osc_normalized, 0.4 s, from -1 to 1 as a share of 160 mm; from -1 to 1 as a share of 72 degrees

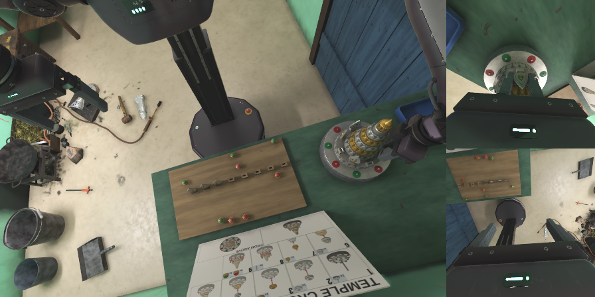R 363 -199 456, 0 0 -100, 0 -100 0, 110. L 537 477 103, -2 -19 -98, 69 -71 12, 30. Base. Camera 640 101 778, -35 -10 -93, 23 95 -19

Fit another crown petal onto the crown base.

[0.000, 0.000, 0.000, 0.000, 0.000, 0.000, -1.00, -0.001, 0.002, -0.003, 0.000, 0.000, 0.000, 0.18, 0.000, 0.000, 0.000]
